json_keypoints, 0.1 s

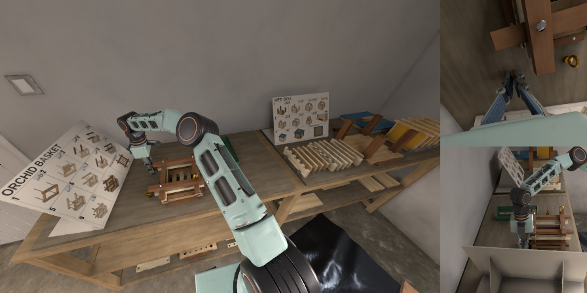R 581 353 50, 0 0 -100, -100 -2 0, 5. Base. Camera 3 116 630, 75 -17 -64, -22 -98 0
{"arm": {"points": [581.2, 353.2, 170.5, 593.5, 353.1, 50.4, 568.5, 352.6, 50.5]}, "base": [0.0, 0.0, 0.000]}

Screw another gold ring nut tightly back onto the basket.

{"arm": {"points": [581.1, 353.1, 175.0, 591.0, 353.0, 55.0, 571.0, 352.6, 55.0]}}
